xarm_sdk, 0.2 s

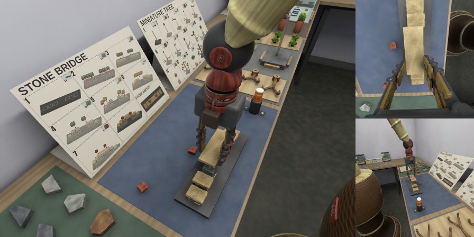R 506 41 105, 2 0 -100, -100 0 -2, 45. Base. Camera 397 365 545, 39 -60 -70, -86 -51 -4
arm.set_servo_cartesian([505.8, 41.3, 105.2, -179.0, -0.2, -90.3])
arm.set_gripper_position(291)
base.move(0.0, 0.0, 0.0)

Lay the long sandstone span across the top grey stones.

arm.set_servo_cartesian([498.8, 42.0, 102.7, -179.4, 0.1, -89.8])
arm.set_gripper_position(252)
base.move(0.1, -0.1, 0.0)
